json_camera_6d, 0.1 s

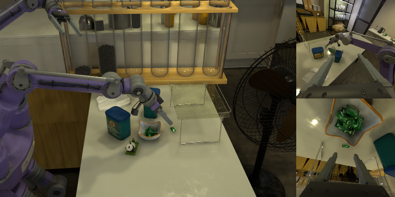R 83 88 1336, 53 57 62, -37 -50 78, 54. L -332 -284 1308, 57 74 -35, -61 10 -79, 80. Camera 1779, -1 -84 -55
{"right": {"position": [0.083, 0.088, 1.336], "rotation": [-0.760, 0.647, 0.055, -0.371, -0.503, 0.781], "gripper": 0.054}, "left": {"position": [-0.332, -0.284, 1.308], "rotation": [0.545, -0.668, -0.507, -0.610, 0.099, -0.786], "gripper": 0.080}}

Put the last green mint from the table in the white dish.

{"right": {"position": [0.084, 0.090, 1.337], "rotation": [-0.759, 0.648, 0.055, -0.372, -0.502, 0.781], "gripper": 0.054}, "left": {"position": [-0.332, -0.284, 1.308], "rotation": [0.545, -0.668, -0.507, -0.610, 0.098, -0.786], "gripper": 0.080}}
